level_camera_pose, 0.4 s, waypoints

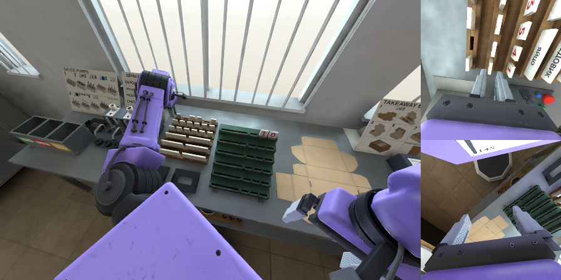R 197 313 24, 0 100 0, -73 0 68, 94. L -233 592 686, 0 100 -1, -22 -1 -98, 22. Base. Head 43 51. Camera 695, 0 78 63, 100 0 0
R549578256500600500427500568094 L442648422500600499478499402022 B500500500 E500500

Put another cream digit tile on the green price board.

L442661422500600500478500402022
